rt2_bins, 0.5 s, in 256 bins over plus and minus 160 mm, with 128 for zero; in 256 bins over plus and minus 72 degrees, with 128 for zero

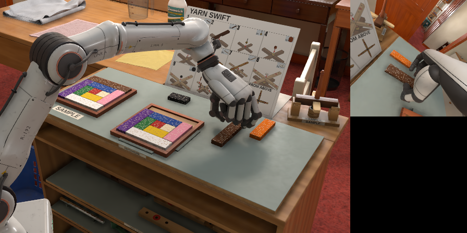R 748 189 896, 1 -3 -100, 63 -78 3, 31, tips 23 30 157, 23 103 159, 9 62 105, -14 57 94, -30 56 84. Base. Camera 287 -770 1563, 24 82 -52, 96 -27 1

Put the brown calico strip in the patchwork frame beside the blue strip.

0 128 126 117 128 128 128 222 130 137 126 130 119 126 128 128 128 128 128 128 128 128 128 128 128 128
